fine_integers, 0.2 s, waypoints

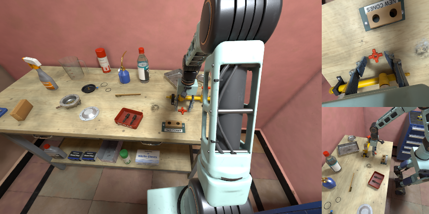R 502 -50 34, -1 0 -100, 16 99 0, 66. Camera -1 128 591, 68 -6 -73, -9 -100 0
50179,-4960,3383,-2537,-31260,13,6589

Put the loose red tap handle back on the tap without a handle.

50180,-4961,2483,-2535,-31271,9,6589
